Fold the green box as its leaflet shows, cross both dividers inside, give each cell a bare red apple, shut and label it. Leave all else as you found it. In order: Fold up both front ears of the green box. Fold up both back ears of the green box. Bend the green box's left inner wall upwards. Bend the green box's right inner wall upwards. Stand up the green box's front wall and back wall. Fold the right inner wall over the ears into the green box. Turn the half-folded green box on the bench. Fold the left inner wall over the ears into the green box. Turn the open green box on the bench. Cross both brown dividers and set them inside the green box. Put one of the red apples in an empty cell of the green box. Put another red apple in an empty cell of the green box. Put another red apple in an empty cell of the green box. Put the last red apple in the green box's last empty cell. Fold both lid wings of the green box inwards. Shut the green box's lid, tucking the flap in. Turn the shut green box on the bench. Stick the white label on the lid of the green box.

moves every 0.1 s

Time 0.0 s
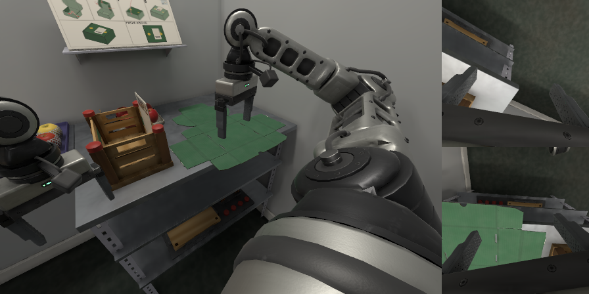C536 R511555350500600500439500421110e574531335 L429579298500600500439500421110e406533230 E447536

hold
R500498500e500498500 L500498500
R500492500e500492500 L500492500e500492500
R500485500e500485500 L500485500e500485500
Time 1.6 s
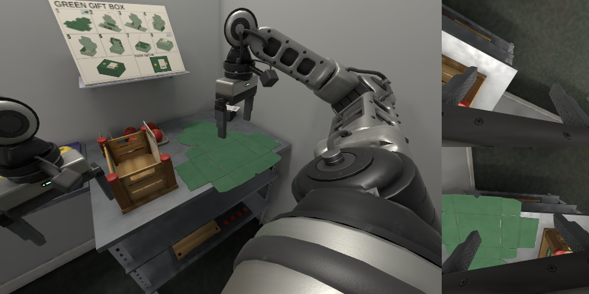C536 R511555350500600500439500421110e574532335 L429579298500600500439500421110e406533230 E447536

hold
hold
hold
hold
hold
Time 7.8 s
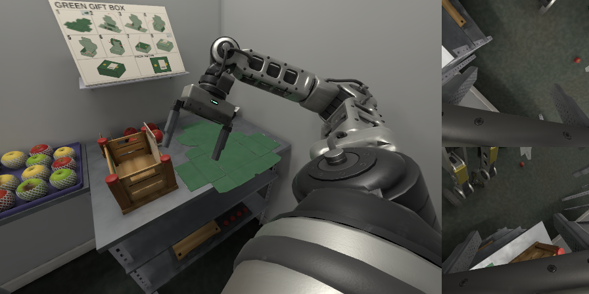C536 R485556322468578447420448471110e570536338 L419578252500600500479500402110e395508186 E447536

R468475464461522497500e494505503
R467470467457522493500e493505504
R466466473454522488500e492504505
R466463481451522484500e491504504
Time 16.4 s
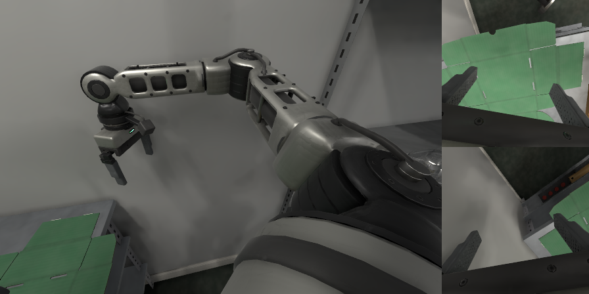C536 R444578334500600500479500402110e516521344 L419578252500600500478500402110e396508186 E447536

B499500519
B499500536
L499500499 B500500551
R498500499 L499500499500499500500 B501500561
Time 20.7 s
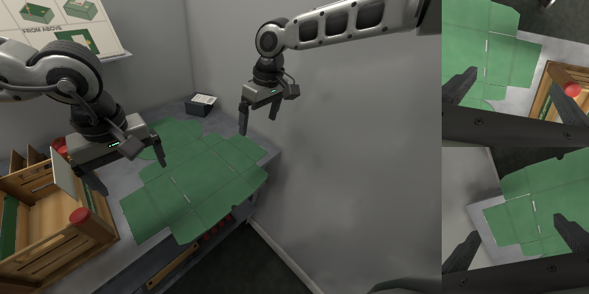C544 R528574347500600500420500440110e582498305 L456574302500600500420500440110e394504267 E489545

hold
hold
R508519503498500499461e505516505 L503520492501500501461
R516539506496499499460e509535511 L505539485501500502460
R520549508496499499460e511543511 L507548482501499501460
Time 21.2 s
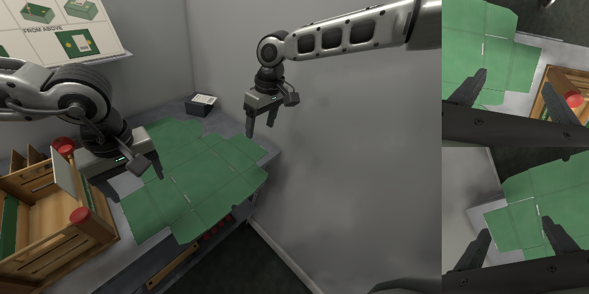C544 R531582348501600497420499440070e584505307 L457582299499600501420499440071e395507270 E489545

R520548509497499498460e506537509 L507547481501499501460
R519546508497498498460e500528507 L507547479500499500460
R518546509498498498470 L507547481500498499468
R516548509499498498500 L505548484499498498500
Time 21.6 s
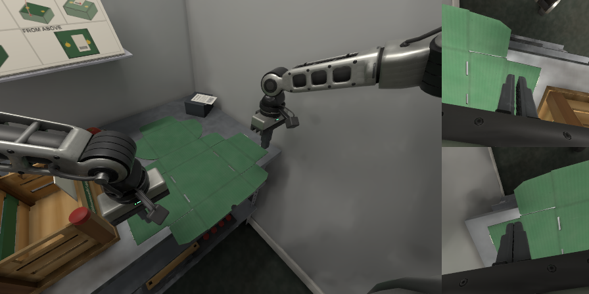C544 R539602352504600493421499438000e585519310 L460603290498600501421499438000e397516275 E489545

R513545507499498498500e496530505 L504545487499498498500
R507528503e498522503 L502528493
R503510501500500499500e499509501 L501510498
R500500500
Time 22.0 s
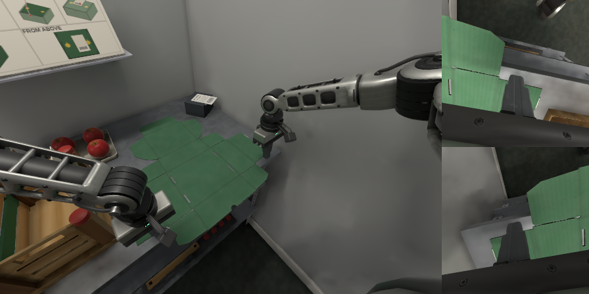C544 R543615354506599491422500437000e584528312 L461616287500600500422500437000e399525278 E489545

hold
hold
hold
R499509499 L501509501
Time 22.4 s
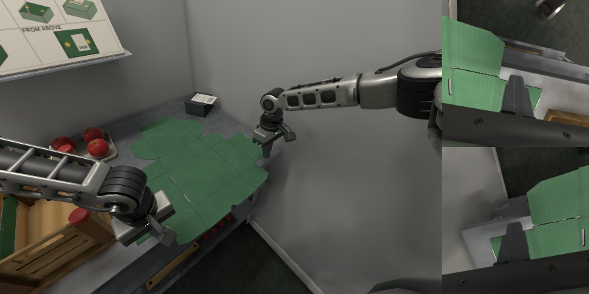C544 R543615354507599492422500437000e583527312 L461615287500600500422500437000e399525278 E489545

R498518499 L502518502
R498520499 L502519502
R499515499 L502515502
R499512498 L502512500
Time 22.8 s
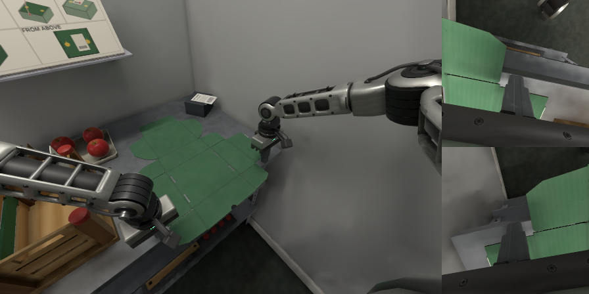C544 R542622353507599492422500437000e582532312 L462622288500600500422500437000e401530280 E489545

R499511499 L501511501
R499507500 L500507501
R499504500
hold
hold
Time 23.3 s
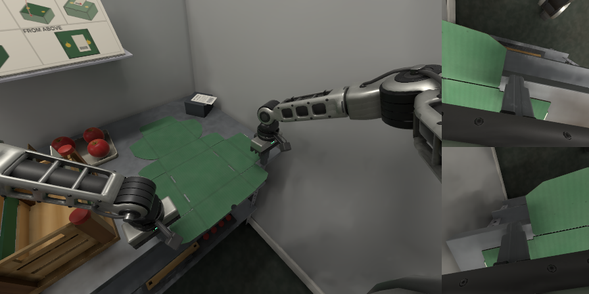C544 R542624353507599492422500437000e581533313 L462624288500600500422500437000e401531281 E489545

R496503498 L504503504
R492502495 L507502506
R490502493 L510502509e510499507
R491502493 L508502508
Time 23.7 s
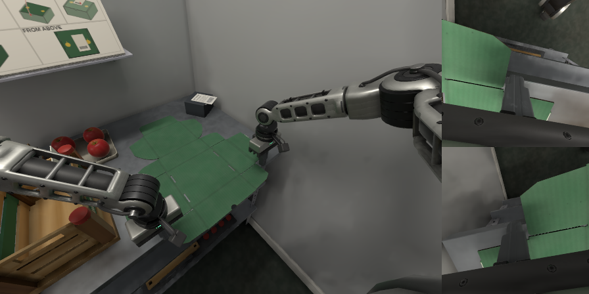C544 R540624352507599492422501437000e581533313 L464625290500600500422500437000e404531282 E489545

R497501497 L508501507
R503500501 L509500507
R506501503 L511501509
R506500503 L511500509
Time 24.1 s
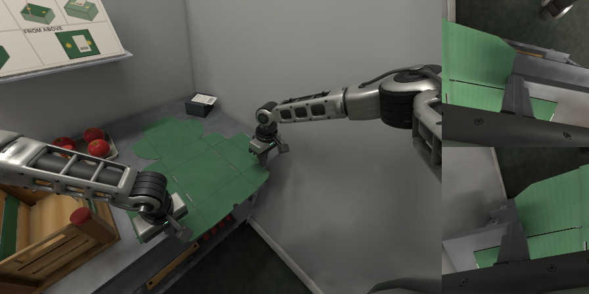C544 R541625352507599492422501437000e581533313 L466625291499600499422499437000e407531284 E489545

R503492502 L509492508
R498482499 L507482506
R493475495 L507475506
R492476493 L507475506
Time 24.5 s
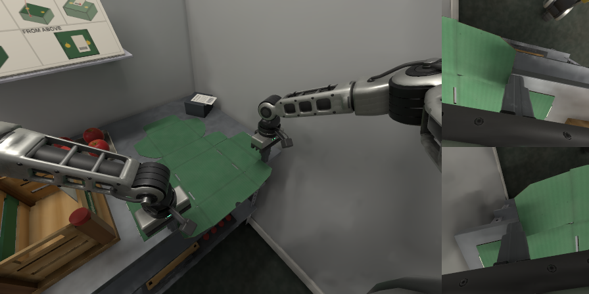C544 R542618353508599493422501437000e583530312 L469619293499600499422499437000e407528284 E489545

R498487499 L501485502
R506501505e500500500 L493500495
R509518507e497508502 L490518492
R506528505e493514502 L493528495
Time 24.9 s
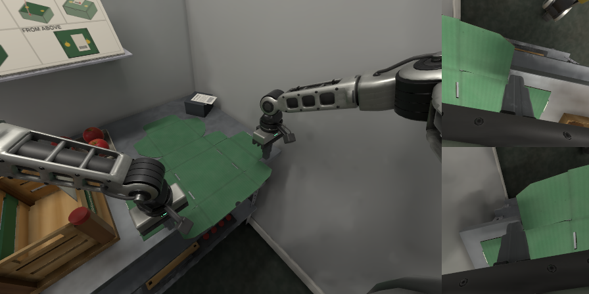C544 R543617354507599492422500437000e583529312 L467618292500600500422500437000e405527283 E489545

R500522499 L501522501
R494508494 L508508506
R492492493500500501500 L508492506
R493483495499500502500 L506482505501500498500
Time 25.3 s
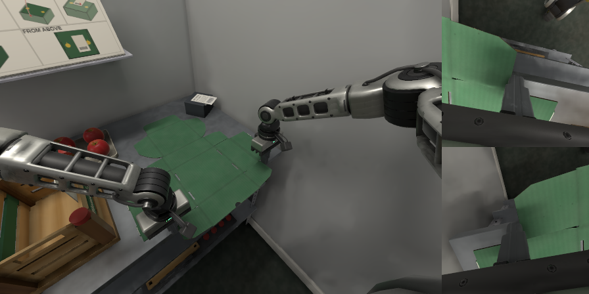C544 R542622353507599492422500437000e582532312 L468623293499600500422499437000e407531284 E489545

R490479493498500503500 L509477507503500496500
R487479491497500504500 L511478510504500496500
R484481488496500505500 L515481513504500496500
R480485485496500505500 L519483516504500495500e506492503
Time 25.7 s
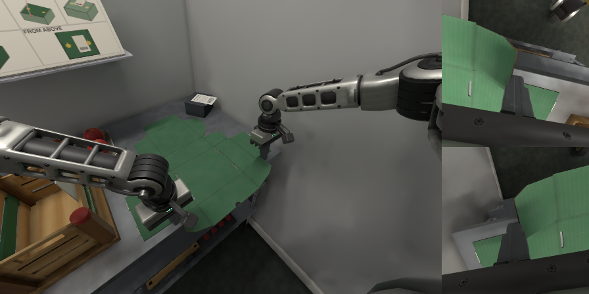C544 R539613350503599489422495437000e584528312 L472614296503600503423505437000e406526284 E489545

R474489479495500506500 L525487521504500494500e510493506
R469495475494500506500 L530493526505500494500
R470497476495500506500e495499502 L531497526505500494500
R470501475496500506500e493500503 L529502524505500494500
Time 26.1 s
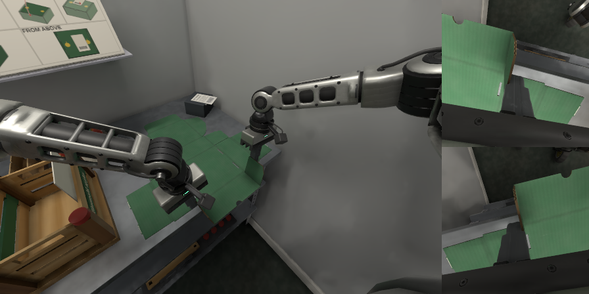C544 R527609341495598482423485438000e583526312 L483610305511599510423515438000e412525287 E489545

R472509477496500505500 L527510522504500495500
R475517480496500504500 L524517520503500496500
R480525484497500504500 L519524516502500497500
R486527489 L513527511502500498500
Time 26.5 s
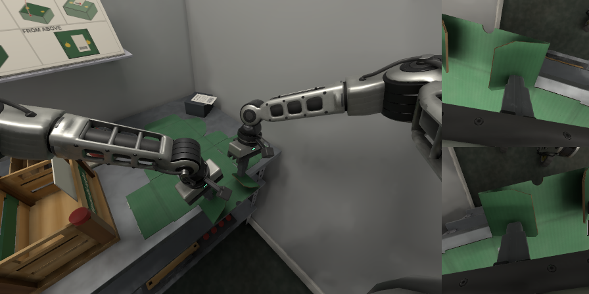C544 R517616332489597477424477439000e579531313 L493616313517597514425522438000e420532291 E489545

R493521494499500501500 L507521505
R498512498 L502512502501500499500
L500505500
hold
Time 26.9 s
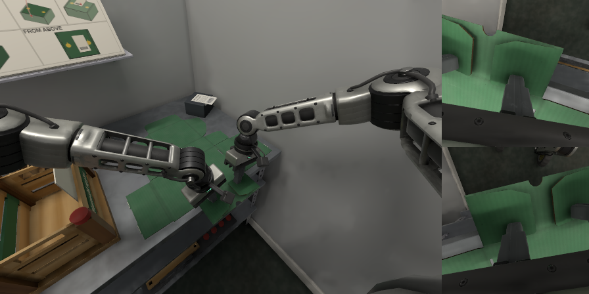C544 R515622331488597477425476439000e577535314 L495622315519597516425524439000e422537291 E489545

hold
R500491503 L497487501499500501500
R500478507501500499500e502485500 L492471504498500502500
R498468512504500498500e500478500 L484464513497500503500e495485499
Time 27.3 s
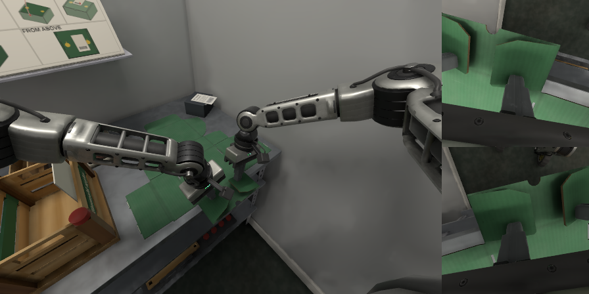C545 R515617332489597477425477439000e578532314 L494616316518597514425523438000e421532291 E489545

R497466516506500498500e498478500 L476466520496500504500e489477496
R496467520507501497500 L471468525496500505500
R495467523508501497500 L470468527496500506500
R494467524509501497500 L470470526495500506500
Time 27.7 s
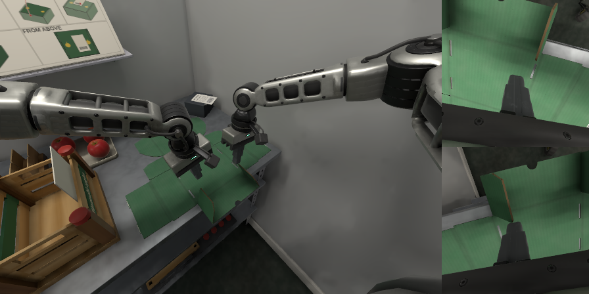C544 R513603340492599487423486438000e576523314 L483602325510599509423513437000e417524289 E489545

R495469523509500497500 L471472526496500505500
R497481515 L482482516497500503500
R499493505 L494494505
hold
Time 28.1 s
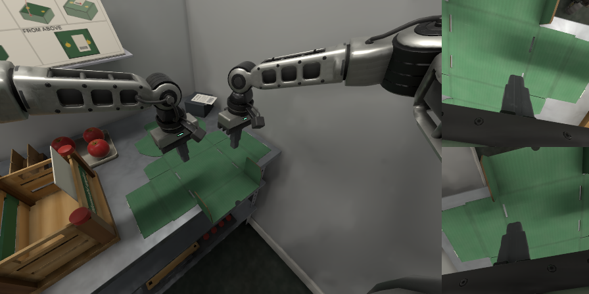C544 R512594346495600495423493437000e574519314 L475594332506600504423507437000e416521288 E489545

hold
R500500500501501500500
L500500500
R500500500500500500500 B500500504
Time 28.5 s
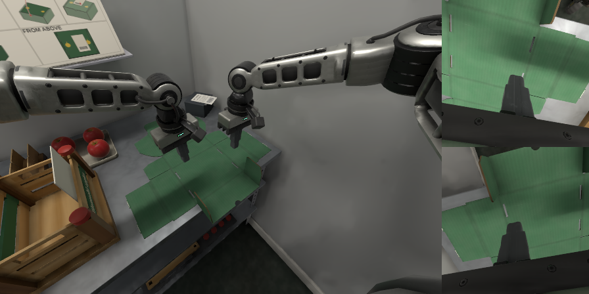C544 R512594346495600496422493437000e574519314 L475594332506600504423507437000e416521288 E489545

B501500516
B502500534
R498501500 B503500550
L498500500 B504500561
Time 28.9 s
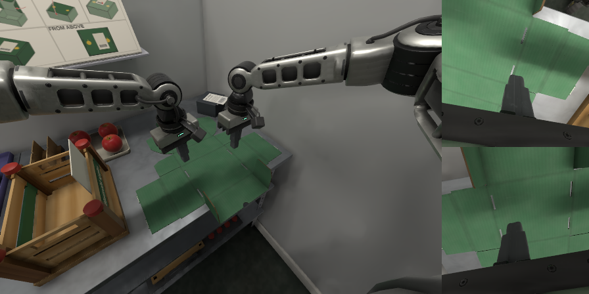C544 R512594346495600496423493437000e574519314 L475594332505600504423507437000e416521288 E489545

R499500500 B505500566
R499500500 B504500565
B504501559
B503501549
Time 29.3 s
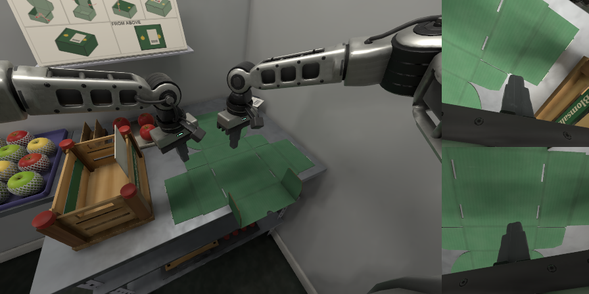C544 R511595346495600496423493437000e574519314 L474594332506600504423507437000e416521288 E489545

R501500500 B502500534
B501500516
R503500500 L502500500
hold
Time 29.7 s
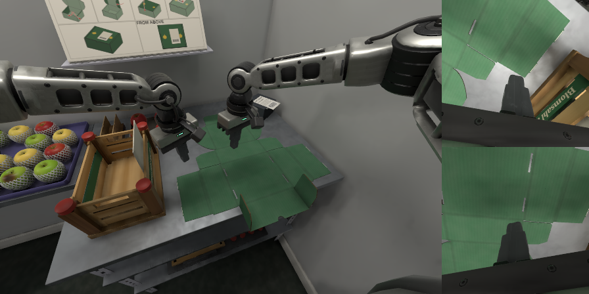C544 R512595346495600496423493437000e574519314 L475594332506600504423507437000e416521288 E489545

hold
hold
R518505510501503500500 L501506505500504501500
R536510521502506500500 L502512511500507502500
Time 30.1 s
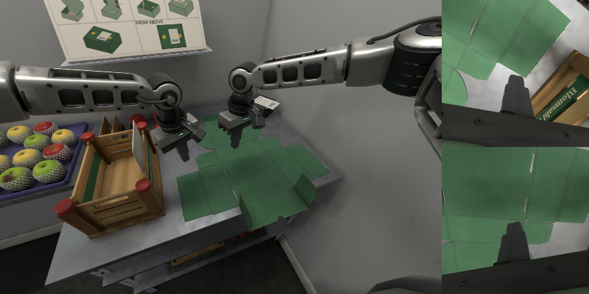C544 R512595347495600496423493437000e576519314 L475595333505600504422507437000e417521289 E489545

R544513526502508500500 L503515514500509502500
R543513525502508500500e520506493 L502515513501509502500
R543512524503508499500e517506494 L501514513501509502500
R543512524503507499500e514507495 L502514513501509502500
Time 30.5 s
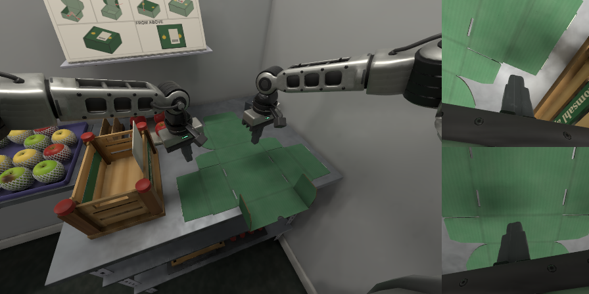C544 R533601359495600500415496448000e585523311 L476602339503600504414504450000e422526291 E489545

R543512525502507499500e512509495 L502514513501509503500
R543512525502508500500e510509496 L501514512501509503500
R543512525503508500500e508510497 L501513511500509502500
R543512524503507499500e505510498 L500514510500508502500
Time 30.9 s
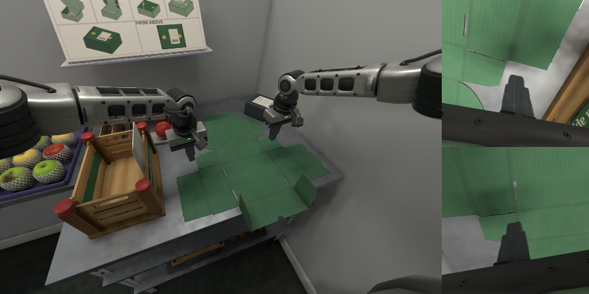C544 R552606369495600504410498457000e589527309 L476608344500600504408501462000e428531293 E489545

R543512524503508499500 L497516508501506501500
R541515524503508499500 L494519505501503501500
R535524522502505500500 L491521504
R526531517501502500500 L491521503
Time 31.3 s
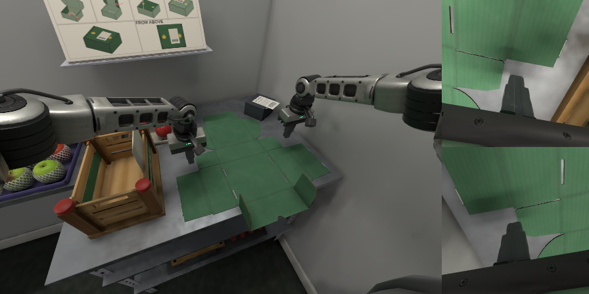C544 R569613380497600508406500467000e588534310 L474615347498600505406500467000e430535293 E489545

R515523509 L493514501500500500500
L497505500
R500500501
hold
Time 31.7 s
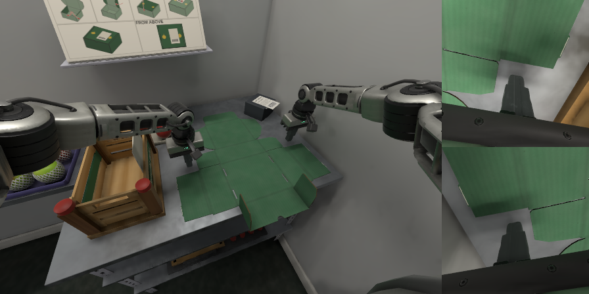C544 R573619382497600508406500467000e585539311 L472619347498600505406500467000e430538293 E489545

hold
R497507499 L504507501
R494514498 L508514502
R493516497 L508516503
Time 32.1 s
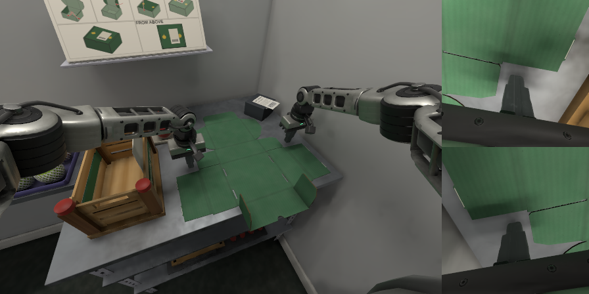C544 R572622381497600508406500467000e584540311 L474622347498600505406500467000e432540293 E489545

R493512497 L507512503
R491505497 L508506503
R489501496 L510500503
R491493498e502489500 L510492503
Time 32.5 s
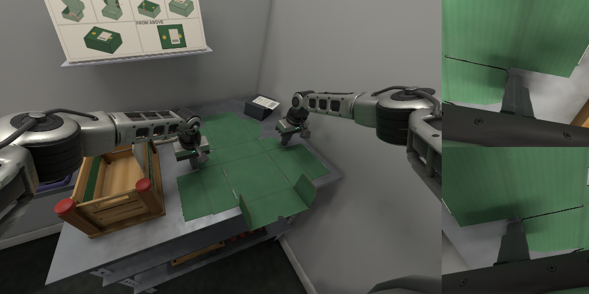C544 R568624380497600509406500467000e584541311 L477624349498600505406500467000e437542294 E489545

R495483499 L506482502
R491475498 L509474502
R490475496 L509475502
R498486499 L502486500
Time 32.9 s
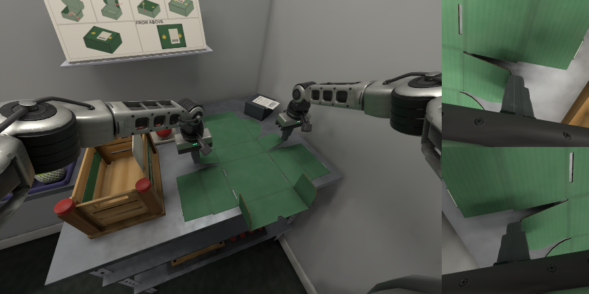C544 R567616380498600509405501467000e586535310 L479616350497600505406499467000e437537294 E489545

R508501503 L492500497
R511518504 L488517496
R507528503 L492529497
R499523499 L501523500
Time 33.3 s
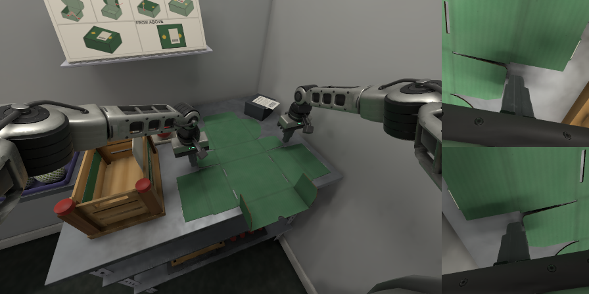C544 R570621381497600508406500467000e584539311 L476621348498600505406500467000e434540294 E489545

R492508497 L509507503
R490491497500500501500 L510491503501500499500
R492482498499500502500 L508482503501500497500
R488479497499500504500 L511478504503500495500
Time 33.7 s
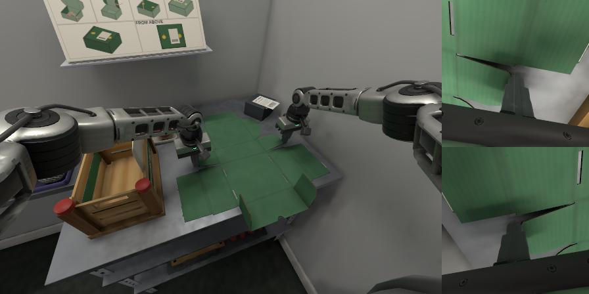C544 R568621380497600508405500467000e585538311 L478621349498600505406500467000e436540294 E489545

R485479495498500505500e506485498 L514479504505500495500
R481481493498499505500 L519480506507500495500
R476485492498499505500 L524483507509500495500
R469490490497499507500 L532488510513499495500
